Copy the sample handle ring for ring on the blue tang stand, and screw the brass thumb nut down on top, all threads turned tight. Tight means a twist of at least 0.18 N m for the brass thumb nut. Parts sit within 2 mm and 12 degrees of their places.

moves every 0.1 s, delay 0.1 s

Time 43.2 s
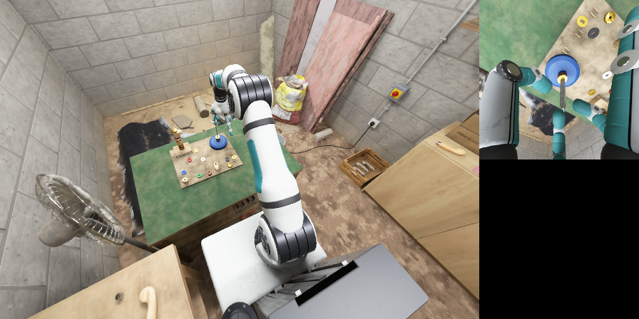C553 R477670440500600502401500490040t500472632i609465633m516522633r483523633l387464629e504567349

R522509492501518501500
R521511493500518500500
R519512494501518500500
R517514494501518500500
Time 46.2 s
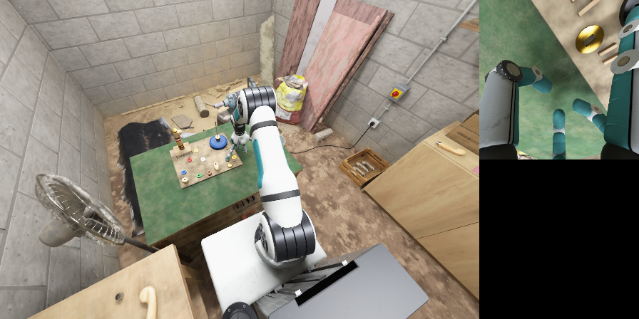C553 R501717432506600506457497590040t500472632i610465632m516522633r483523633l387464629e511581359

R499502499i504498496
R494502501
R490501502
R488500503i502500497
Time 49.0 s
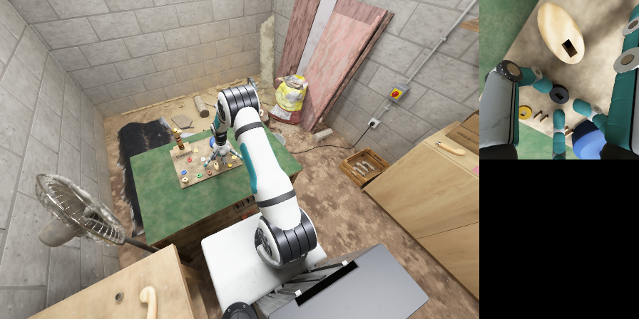C553 R473719413500600500478500597040t500472632i611464631m516522633r483523633l387464629e497577353

R501502500t500505500m497495500r503495500
R501500500t500509500m495493500r505493500
R501500499t500510500m494492500r507491500
Rt500504500m497496500r504496500
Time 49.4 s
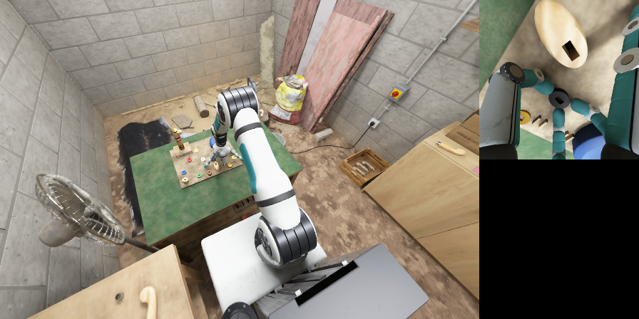C553 R473721413500600500477500597031t500477633i611464631m514519633r486519633l387464629e497579353

Rt500500499m499499499r501499499
Rt500502496i499500500m498497496r502498496l502500501
R501500499t500505495i496501503m497496495r503497495l505501504
R501490499i494502505l506502505
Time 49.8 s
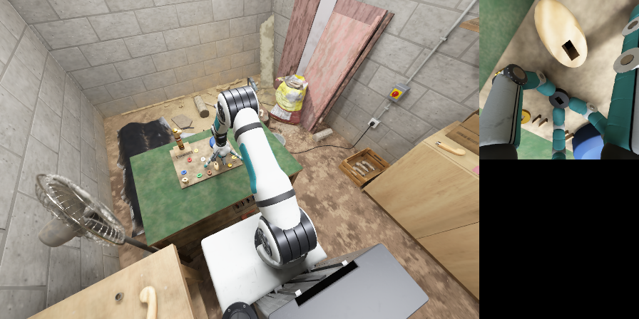C553 R473721413500600500477500597027t500478633i611464631m513517633r487517633l388464630e497579353

R500477501i494502505m497497498r503497498l506502505
R499463505t500504498i496501503l506502505
R498453509l506502505
R497449514i499501501m497496497l506502504
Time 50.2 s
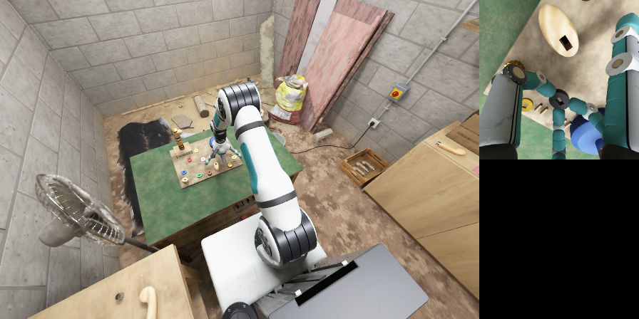C553 R472712414500600500477500597026t500479632i602467639m513517632r487517632l395466636e498573350

R496450518500499500500l506502504
R495451523l506502504
R494453525500499500500l507502504
R493456528
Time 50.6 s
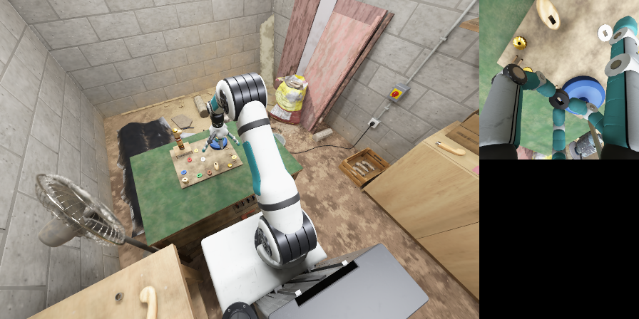C553 R470690422499600501477499597026t500479632i600468640m513517632r487517632l402468640e500565346

R492457531500499500500
R492461533i499500500l503501502
R492466532500499500500
R493479527
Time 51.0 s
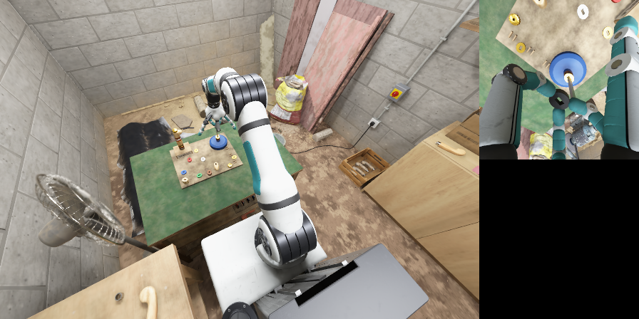C553 R466671435500600500475500597026t500479632i600468640m513517632r487517632l407470644e501568348

R495492519i496501502l501500500
R498499509500500500500i494501503l499500499
hold
Ri495502503l501501500
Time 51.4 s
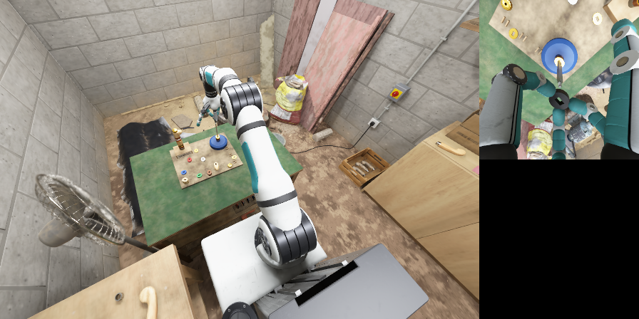C553 R464666444500600500475500597026t500479632i596469642m513517632r487517632l409470645e499575352

Ri495502502l503501501
R501501499
R501506500500498500500
R501512499500497499500
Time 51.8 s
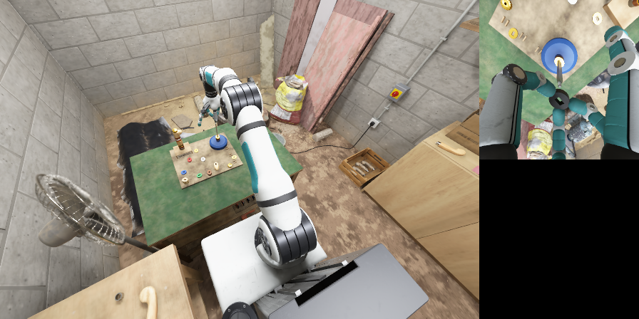C553 R464666444500600500475500597026t500479632i590471645m513517632r487517632l411471645e499575352

R501513499500497499500
R501512499
R501510499
R501509499
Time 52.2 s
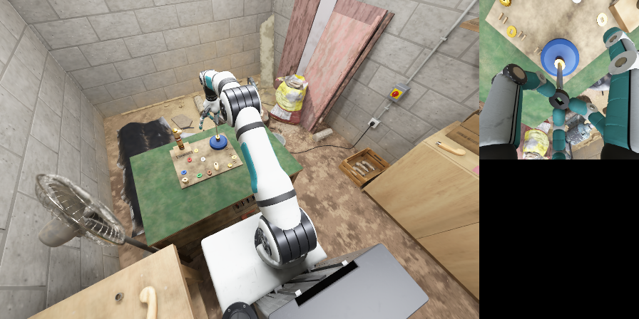C553 R464672444501600500471500596026t500479632i589471645m513517632r487517632l411471645e499578353

R501508499
R501508499
R501509500
R501511500
